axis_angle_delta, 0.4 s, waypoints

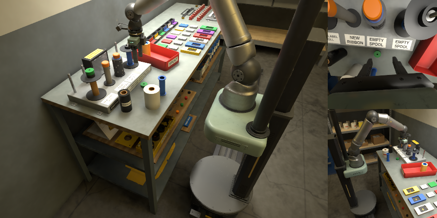R 569 -26 1020, 0 0 -100, 18 -98 0, 58. Base. Camera 21 812 1546, 32 -67 -67, -91 -42 -1

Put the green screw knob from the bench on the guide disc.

position: -3.3 2.5 -11.0; rotation: -0.01 0.10 0.99 1.7
base: 0.0 0.0 0.0
